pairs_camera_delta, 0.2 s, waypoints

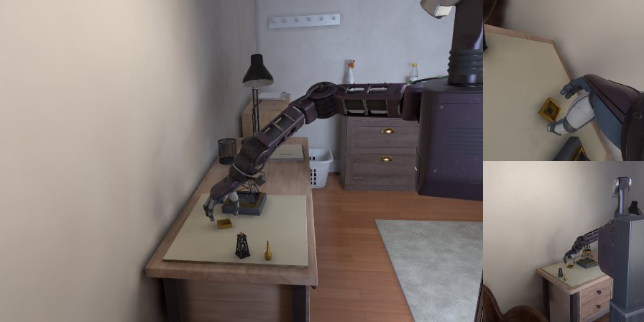R -52 152 1057, 1 89 45, -96 14 -25, 56, tips 13 5 104, 20 73 105, 5 74 105, -8 34 56, -18 33 50. Base. Camera 529, -5 -95 -32

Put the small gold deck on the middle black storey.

position x=-1 y=-1 z=+1 rotation rx=-0.4 ry=+0.4 rz=+0.1 grip=+1 thumb thumb_x=+0 thumb_y=+0 thumb_z=+0 index index_x=+0 index_y=+1 index_z=+0 middle middle_x=+0 middle_y=+0 middle_z=+0 ring ring_x=+0 ring_y=+0 ring_z=+0 little little_x=+0 little_y=+0 little_z=+0 | base forward=+0 left=+0 turn_left=+0.0
